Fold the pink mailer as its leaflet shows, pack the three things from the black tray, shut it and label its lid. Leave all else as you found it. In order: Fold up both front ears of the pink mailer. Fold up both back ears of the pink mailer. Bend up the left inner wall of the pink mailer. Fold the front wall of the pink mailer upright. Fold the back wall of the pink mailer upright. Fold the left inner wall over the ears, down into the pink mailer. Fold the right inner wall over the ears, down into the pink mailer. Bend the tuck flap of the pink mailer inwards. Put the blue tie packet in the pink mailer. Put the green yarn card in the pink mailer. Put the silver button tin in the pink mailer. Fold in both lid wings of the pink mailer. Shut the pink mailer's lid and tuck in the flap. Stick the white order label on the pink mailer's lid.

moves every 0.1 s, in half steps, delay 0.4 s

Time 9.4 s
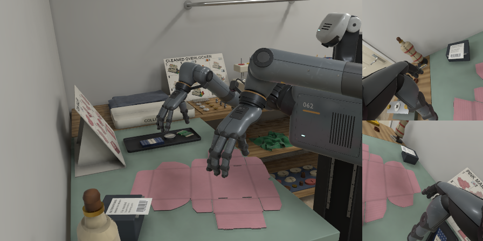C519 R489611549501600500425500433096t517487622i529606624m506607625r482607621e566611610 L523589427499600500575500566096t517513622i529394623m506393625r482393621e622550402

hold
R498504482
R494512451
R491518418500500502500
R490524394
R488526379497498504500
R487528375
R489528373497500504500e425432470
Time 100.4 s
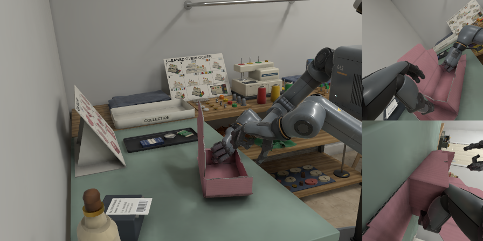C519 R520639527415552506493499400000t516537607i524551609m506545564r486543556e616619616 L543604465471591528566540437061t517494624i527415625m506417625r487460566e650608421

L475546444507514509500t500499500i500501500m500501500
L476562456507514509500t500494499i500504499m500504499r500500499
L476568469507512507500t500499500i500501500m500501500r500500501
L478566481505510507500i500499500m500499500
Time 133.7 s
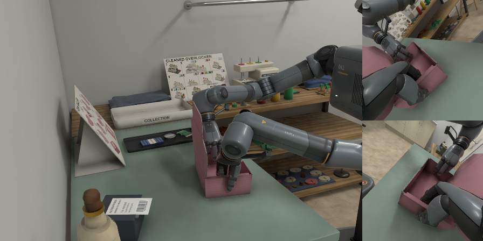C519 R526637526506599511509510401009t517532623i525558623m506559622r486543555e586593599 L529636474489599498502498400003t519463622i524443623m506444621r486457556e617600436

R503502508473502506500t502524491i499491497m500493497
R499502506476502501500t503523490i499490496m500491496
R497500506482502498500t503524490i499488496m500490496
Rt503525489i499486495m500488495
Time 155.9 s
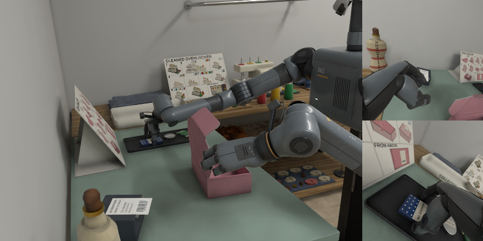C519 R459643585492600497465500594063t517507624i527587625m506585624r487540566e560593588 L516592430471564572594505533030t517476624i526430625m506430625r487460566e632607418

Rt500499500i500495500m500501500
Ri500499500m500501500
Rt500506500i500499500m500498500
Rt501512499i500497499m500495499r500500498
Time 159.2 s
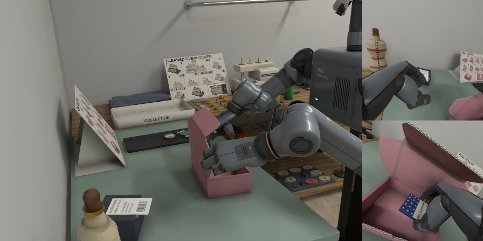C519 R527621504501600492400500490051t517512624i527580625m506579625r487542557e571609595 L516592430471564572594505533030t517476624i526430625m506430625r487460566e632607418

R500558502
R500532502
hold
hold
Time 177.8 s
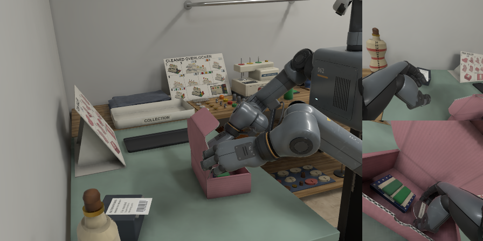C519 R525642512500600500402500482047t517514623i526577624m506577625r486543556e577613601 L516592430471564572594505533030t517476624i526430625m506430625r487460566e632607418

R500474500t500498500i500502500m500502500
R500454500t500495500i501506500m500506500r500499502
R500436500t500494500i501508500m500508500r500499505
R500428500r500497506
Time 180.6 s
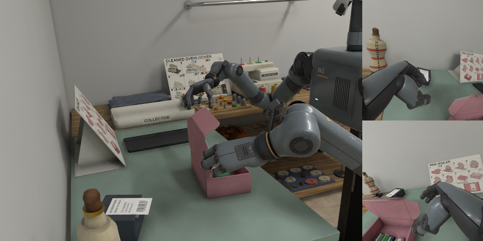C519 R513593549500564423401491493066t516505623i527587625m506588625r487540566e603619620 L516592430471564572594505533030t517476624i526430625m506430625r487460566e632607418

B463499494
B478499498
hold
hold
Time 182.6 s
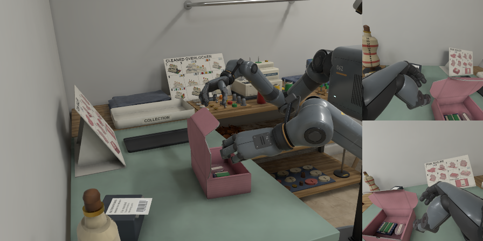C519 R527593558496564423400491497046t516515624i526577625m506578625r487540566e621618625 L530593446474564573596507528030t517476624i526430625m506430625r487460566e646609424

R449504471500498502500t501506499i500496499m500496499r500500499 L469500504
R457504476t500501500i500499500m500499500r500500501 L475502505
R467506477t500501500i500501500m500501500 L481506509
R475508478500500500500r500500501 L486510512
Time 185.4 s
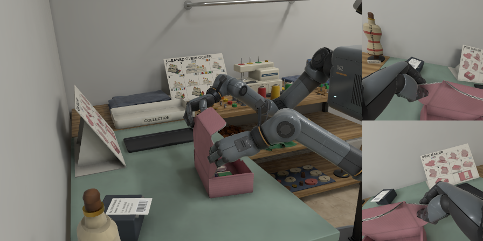C519 R507605532486564425402500518001t516537624i524553625m506556625r487540567e606620603 L519604464460564566586500552000t516462624i524448625m506444626r487460566e639617437

R531508464479552493500r500500497e502504472 L514510544522448501500t505472486m500514493r500500497
R527510463476550497500t506526488m500483491r500500497e510508459 L512514546524452503500
R527512463475544503500e521512450 L512516548523458509500r500499497e501512538
R527518461475536507500t505529486m500485492r500501497 L512520548520464513500e505504507
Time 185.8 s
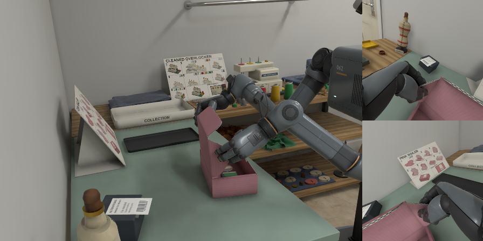C519 R513605530459560431421514559000t515539622i524552624m506554624r487540563e612626592 L524604468437560550553486584000t517461623i524446624m506447624r487460562e640624448

R529524466478522511500 L515528540516478516500e520506487
R530532472484508516500 L518534535509494519500m500519491r500499499e538508475
R529540476488498517500t505527487r500501499 L520542531508504519500e552512477
R525548479490492517500 L519548527506508519500
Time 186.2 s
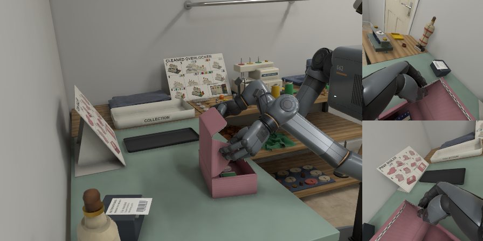C519 R518606526435551443448524582000t516538623i524552624m506555624r487540559e614627585 L527605474419550530520476595000t517460623i524445625m506443625r487459558e640628460

R519552480494488515500 L513552524502512516500
R515556482496486512500 L509554521498516512500
R510558483499484510500 L506552519498516512500
R508554483499484510500 L504548517498516512500e545506492
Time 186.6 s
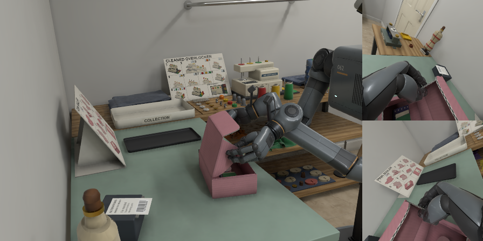C519 R524610526422535448454524585000t515539622i524554624m506558626r487542557e623631585 L533609476409536521513476596001t516459622i524444625m506441626r487458557e647629455

R504540482 L500534516499514506500e531504498
R500526484498490498500
hold
L492510517
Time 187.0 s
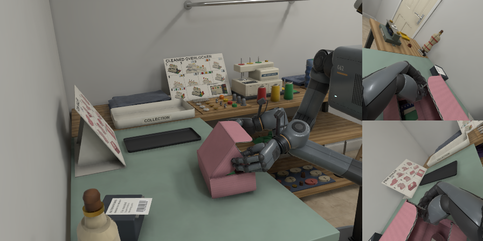C519 R528617527420524445448517584001t514540622i524555625m506559627r487542557e631634594 L537617477406524522518483597001t515459622i524442626m506441627r487458557e659631452

Rt505520492i499487495m500483492r500501500 L492508515t505476489i498519493m500519490r500499499
Rt502507498i500495499m500494498 L492506511499514494500t504482493i499515494m500516492
Rt500499500i500501500m500501500r500499500 L493504507497518494500t503487495i499513495m500514493
R500514484t500499500m500501500r500499500 L494504503495518495500t503490496i499512496m500512494
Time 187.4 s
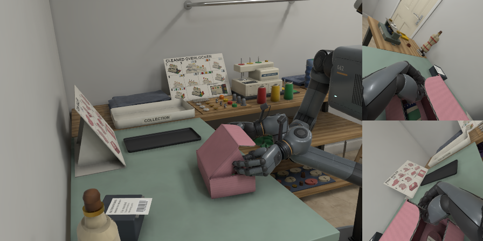C519 R529619527419521445447515583001t514540622i524556625m506559627r487542557e633634596 L537619477405522523520484597001t515459622i524442626m506441627r487458557e663632453

R506510489499492494500t500499500i500499499m500501500 L496500501495514495500t503492497i499510497m500511495
R519506494t499499500i500498499m500501500 L498498502497512496500t503493498i499509497m500509496
R532502500t500495500i500502499m500505499r500500502 Lt503493499i499508498m500508497
R551498511t501486501i501509499m500510497r500499505e533502527 Lt503494499i499507498m500507497
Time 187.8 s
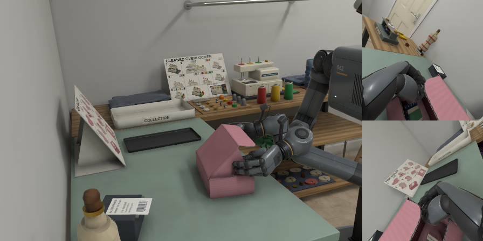C519 R529620526420522444446516583007t514538622i525560626m506561627r487542557e633634596 L537619476407524527524486596002t515460622i525442625m506441627r486457556e663632451

R559492530t503478500i501513498m500514496r500498506e543498544 Lt502494499m500505498r500500501
R535480569506494497500t502479500i502517497m500517496r500499506e539488568 Lt501495498i500505498
R505468598515488494500t501488500i501512499m500511499r500500505e523476588
R490454575530478490500t500497501i500505501m500504501e483468582 Li500503499r500501501
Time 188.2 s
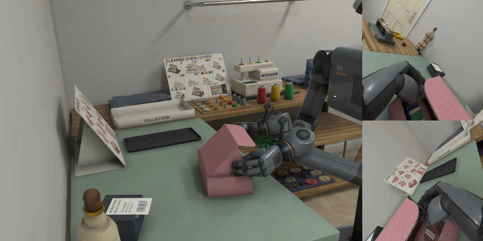C519 R534620526422523442444517581016t514533622i525566626m506566627r487541558e636634597 L537619476408526531529489595002t516461623i524443625m506443626r486457556e664630448

R487442535544468486500i500499501m500499501e441462567
R489436509552462485500r500500501e412456551 Lr500501502
R490438501555462483500e402448539 Lt500495499
R490442497555462483500m500499500e396440526
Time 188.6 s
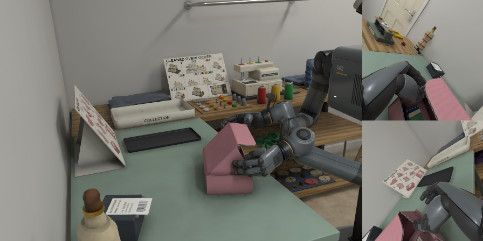C519 R540615541427530439439513578055t516512623i527583624m506583624r487540565e643632611 L537619477409526532530488595001t516461623i524445625m506443626r486457557e664630448

R492444485553462483500e392434510
R495460449553462483500e382436478
R498476411553462483500e375436441
R498488383553462483500e375434409
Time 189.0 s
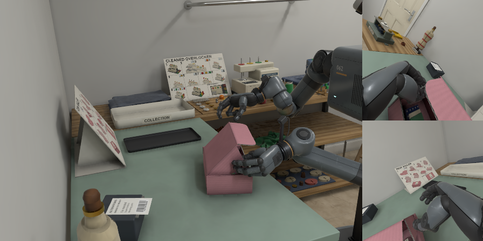C519 R539602543450561438420494559052t516513624i527581624m506582624r487540567e627622623 L537619477409526532530488595001t516462623i524445625m506444625r487458559e664630448

R500494367553460483500e388430386
R503496361552460485500e406426372
R504496365548464486500e429424369
R504504383542468487500e455434383
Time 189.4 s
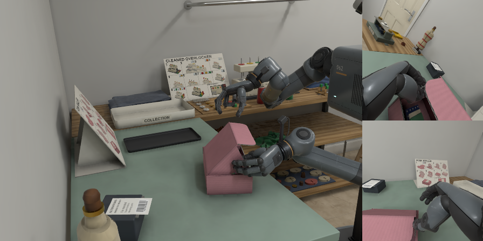C519 R539596533473584453406488533052t516513624i527581624m506581624r487540567e602608618 L537619477409526532530488595001t516462623i524445625m506444625r487458559e664630448

R503516406534474490500e478452408
R501532446517486494500e494482451
R498538482504494499500
R498528500
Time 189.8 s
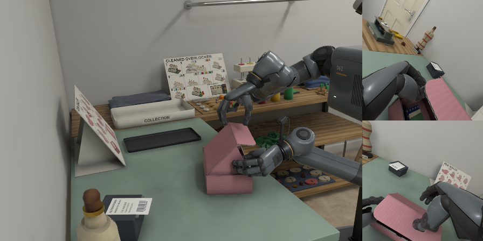C519 R540595502495599489400495497052t516513624i527581624m506581624r487540567e581593592 L537619477409526532530488595001t516462623i524445625m506444625r487458559e664630448

hold
R500502498
hold
hold
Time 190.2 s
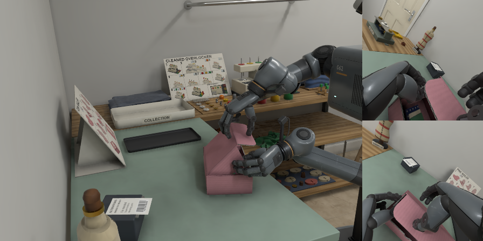C519 R541602493500600501401500486052t516513624i527581624m506581624r487540567e579587580 L537619477409526532530488595001t516462623i524445625m506444625r487458559e664630448

hold
R498500500t501500499
R498500498
hold
hold
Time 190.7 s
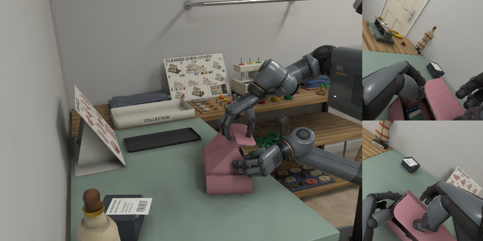C519 R541602493499600500401500487052t516513624i527581624m506581624r487540567e579588580 L537619477409526532530488595001t516462623i524445625m506444625r487458559e664630448

hold
R503502504500510500500 Lt500497499i500501500m500501499
R507504509500518500500 L500500500t500501500i500501500m500501500
R509506509500520498500 L504500499i500499500m500499500
R509506509500520498500 L508500499t500502500i500498500m500498500
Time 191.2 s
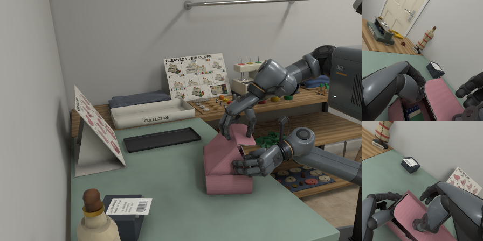C519 R541602493499600500401499487052t517513623i527581624m506581624r487540567e579588580 L537619477409526532530488595001t516462623i524445625m506444625r487458559e664630448

R505504505500514500500t499499501 L520498501t500502500i500497500m500497500
L534496499t500503500i500497500m500497500
L552492489t501508500i501491500m500492500r500501503e549492482
L560488474t501513500i501487500m500488499r500501505e561484470
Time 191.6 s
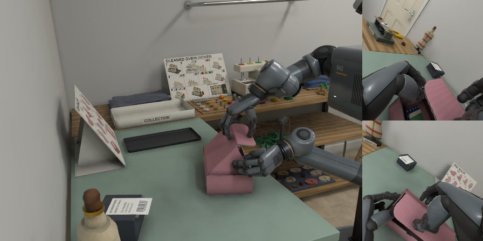C519 R542603494500600500400500497052t517513623i527581624m506581624r487540567e579589579 L537619477409526532530488595003t516463624i524445625m506443626r487458559e664630448

R500500500 L539484435496506499500t501517500i502484500m500485499r500501505e558470447
L509484404490514499500t500518500i502483500m500483499r500500504e542452425
L482490423478530497500t500518500i502482500m500483500r500500503e518436410
L465498459466544495500t500514500i501486500m500486500e492424408
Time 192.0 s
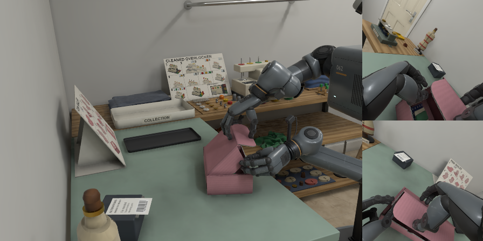C519 R543603495500600500400500503053t517512624i527581624m506581624r487540567e580589577 L544618476409526532530488595011t516467624i525440625m506439626r487459560e671630446

Rt501501499 L458500482460552495500e474414412
L459500490458552494500e463406418
L461502493458552494500e451400427
L459502492460552495500e442394438
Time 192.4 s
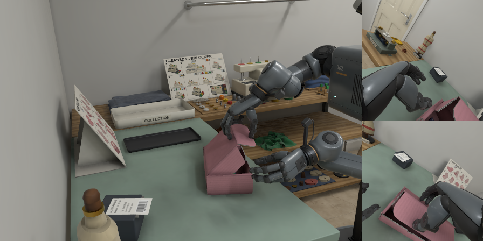C519 R543603494500600500400500503053t516512624i527581624m506581624r487540567e580589578 L548615460414530540541496591053t516488624i527419625m506418625r487459565e680620431

L457502492460552495500
L459502492461550493500
L463500491465546493500
Rt500501500 L467500492468540496500
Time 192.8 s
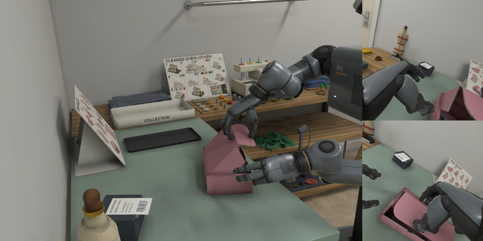C519 R543603495500600500400500503052t517512623i527581624m506581624r487540567e580589578 L541616459431546556569516571069t516496624i527411625m506410625r487460566e672600414

Rt500501501 L467500493468538496500
L467500493468540496500e423420514
L465498493466542495500e424438522
L464504497463546493500e419452532
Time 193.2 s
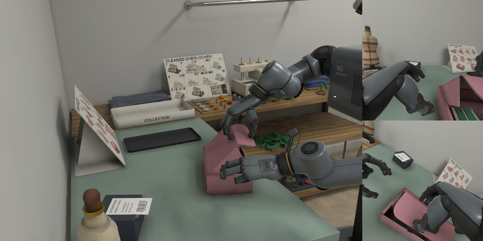C519 R543603495500600501400500503052t517512623i527581624m506581624r487540567e580589577 L532617458460568562592528529070t516497624i527411625m506410625r487460566e657577406

L462502499461550493500e412464543
L460502501461552493500e410472553
L460502501460552495500e411484561
Rt500499500 L460500501458552494500e414496569
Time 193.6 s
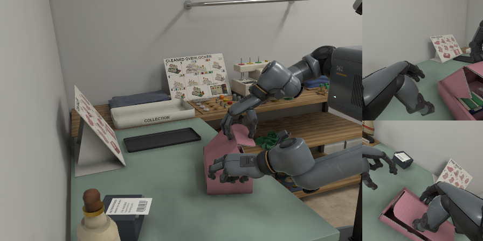C519 R543603495500600501400500503052t517513624i527581624m506581624r487540567e580589577 L525618456479582553596529493070t516497624i527411625m506410625r487460566e641561408

L461504505460550495500e415510579
L467516532464544495500e424512583
L476530561470536496500
L485536579482522498500
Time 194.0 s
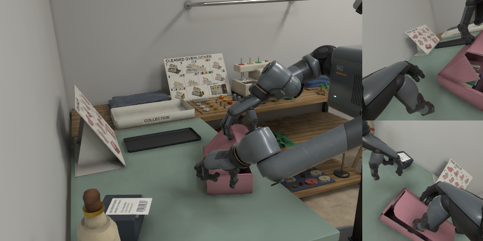C519 R543603494500600501400500503051t517513624i527581624m506581624r487540567e580589577 L517619455499595530585516451070t516497624i527411625m506410625r487460566e622555419

L495536580
L510536558
L520530533
L516518514
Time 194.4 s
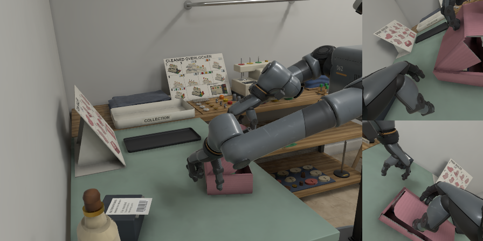C519 R543603495500600501400500503052t517513624i527581624m506581624r487540567e580589577 L511623461509600503564496423070t516497624i527411625m506410625r487460566e605558436

hold
hold
hold
R498498500498500498500 L510500499
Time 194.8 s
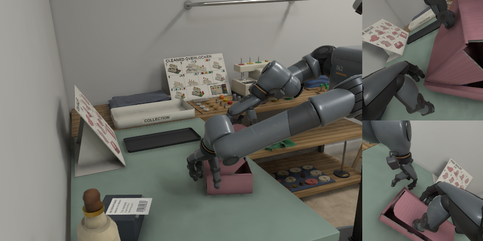C519 R543603495500600500400500503052t517512624i527581624m506581624r487540567e580589577 L512630474509600499562494421070t516497624i527411625m506410625r487460566e604559440

R498496500499498496500 L518500500500498500500
R498496500501498496500 L516498500
R498496500 L512498502
R498498500500500502500 L508500501
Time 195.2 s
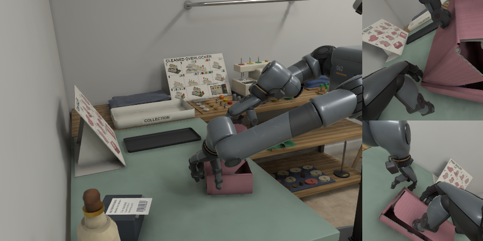C519 R543603495500600500400500503052t517512624i527581624m506581624r487540567e580589577 L513631475509600500562494422070t516497624i527411625m506410625r487460566e604558439

R498500500499500508500t500501499 L504500501
R498506500500500516500
R498514500501500522500
R496522499501500526500t500502500
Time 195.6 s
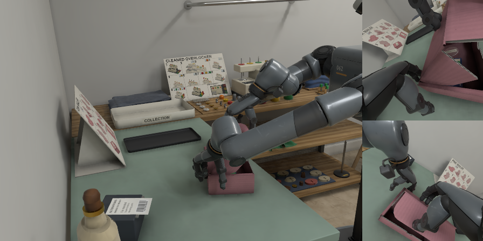C519 R542603494503600500400503502053t517512624i527581624m506581624r487540567e579589577 L516631475509600500563494422070t516497624i527410625m506410625r487460566e606556436

R494530501501500526500 Li500500499
R490536503500500516500e502506516
R482538502499500504500t500502500
R476534501499500490500
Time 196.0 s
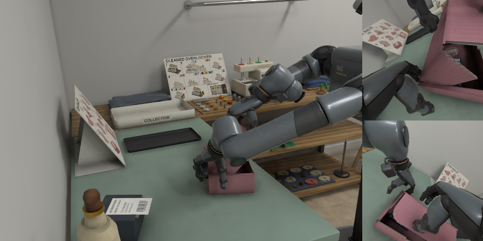C519 R541604494490599500401490502053t517511623i527581624m506581624r487540567e580590579 L517631475509600500563494422070t516497624i528410625m506410625r487460566e606556435

R478530501501500480500
R484526502500500482500 Li500501501
R494526501 Li500502501
R504526503500500502500t501504501
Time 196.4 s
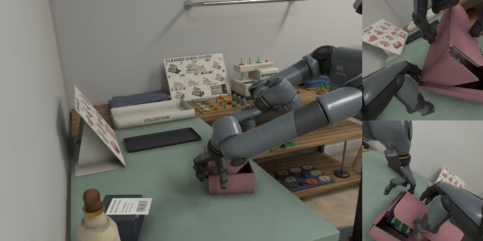C519 R538611494481598500402481502053t517512623i527581624m506581624r487540567e580591582 L517631475509600500563494422070t516497624i528409624m506410625r487460566e606556435

R510526501501500508500t501505501
R514526502501500510500t501506501
R518526500501500510500t500505500i500498500 Li500502500
R520526501499500508500t500508499i500496500m500495500r500500498
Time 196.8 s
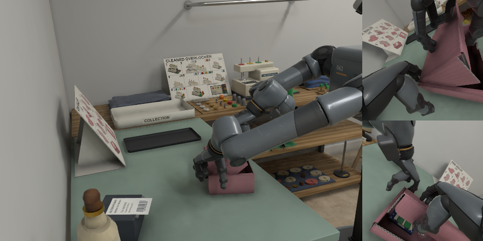C519 R537616494491600500400491502055t516510623i527581624m506582624r487540567e581592581 L517631475509600500563494422070t516497624i528409625m506410625r487460566e606556435

R520524501499500504500i500495500r500500497 Li500502500
Rm500494500
hold
Rr500500499 Li500499500
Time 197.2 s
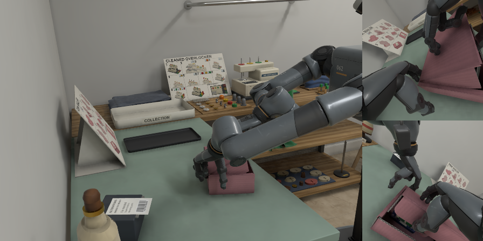C519 R539620494482598500402482502057t517510624i527583624m506585624r487540567e582595583 L517631475509600500563494422070t516497624i528410625m506410625r487460566e606556435

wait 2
Rr500501499
R510508501501500494500 L502500498
R526512501501498490500 L506500497502498500500
R530514502500498484500e504506503 L506500497502496500500
R518514500499498476500 L502500498500498500500
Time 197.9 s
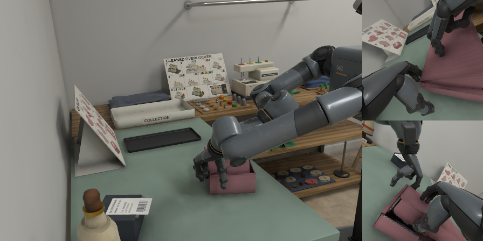C519 R541621494479598500402479502056t516511624i527582624m506586625r487540563e583596583 L517631475509600500562494422070t516497624i527410625m506410625r487460566e606556435

R504516503500500470500 L496500499
R498520502501500466500t501509500i500494500m500492499r500500499 L494502501
R496524501501500466500t501512500m500491500 L492502499
R496524501500500468500t501516499i499493499m500490499 L490500499
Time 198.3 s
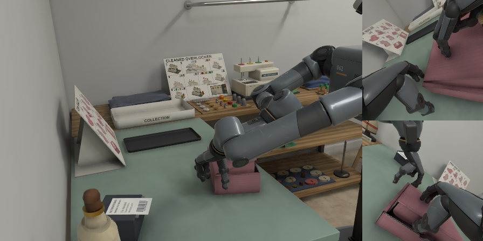C519 R546622495485599500401485501057t516511623i527583625m506586625r487541562e583597584 L518631474509600501564495423070t516497624i527410625m506410625r487460566e607556434

R494520501501502476500t501514499 L492502501
Rt500495500i500503500m500501500r500499505 L496500501
R504506501501500494500
Ri500506502m500503501
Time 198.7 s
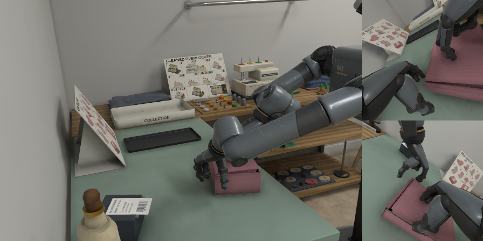C519 R546625495506600500400506500051t516513624i527579625m506582624r487541562e584598582 L517631474509600500564495423070t516497624i527410625m506410625r487460566e607556435

Rm500502501
Ri500505501
R498502500500500500500
hold
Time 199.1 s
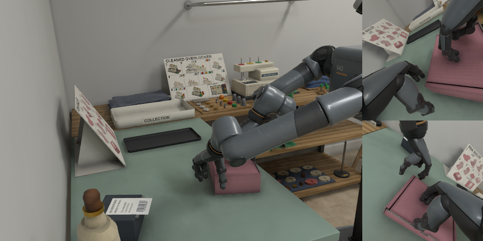C519 R546625495513599500401513501049t517514623i526579624m506580624r487540566e584598581 L516631474509600500564495423070t516497624i527410625m506410625r487460566e606556436

Ri500505500
hold
hold
R500506500501500496500i500504500 L498502500
R500510500503500496500
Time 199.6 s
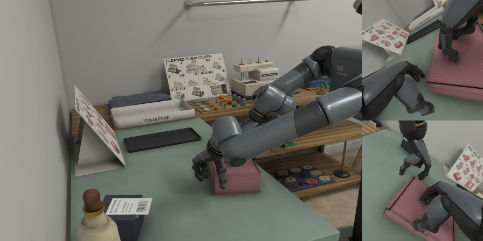C519 R546625495512599499401512501052t517512624i527580625m506581625r487540566e584598581 L516631474509600500564495423070t516497624i527410625m506410625r487460566e606556436

R500512500503500496500
Rm500499500 L498502500
hold
hold
hold
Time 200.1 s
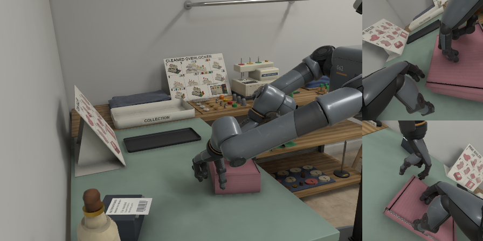C519 R546625495513599500401513500053t517512624i527581625m506582625r487540566e584598581 L516631474509600500564495423070t516497624i527410625m506410625r487460566e606557436

hold
Ri500503500
Rm500500499 L496502499
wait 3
R500488500t500495500i501509500m500506501 L493478495t500495500i500505500m500505500
R499464504501498496500t500491500i501514500m500509501 L485452492500500502500
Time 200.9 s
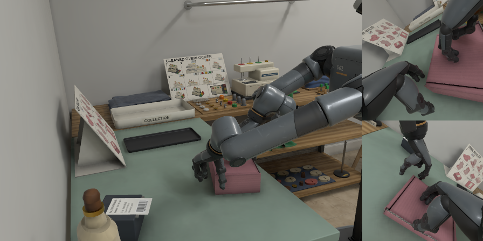C519 R546625495513599500401513501052t517512624i527581625m506581625r487540566e584598581 L516631474509600500564495423070t516497624i527410625m506410625r487460566e606557436

R497442522500484498500i501509499 L478426483501496506500t500499500i500501500m500501500
R498436544502470498500i500501500 L477414475504488513500t501493500i500503500m500503500r500500499
R497446566502456498500i500497500 L477428459511478526500t500499500i500501500m500501500r500500501
R498462578502444498500 L479456445517468539500t500496500i500503500m500503500r500501500
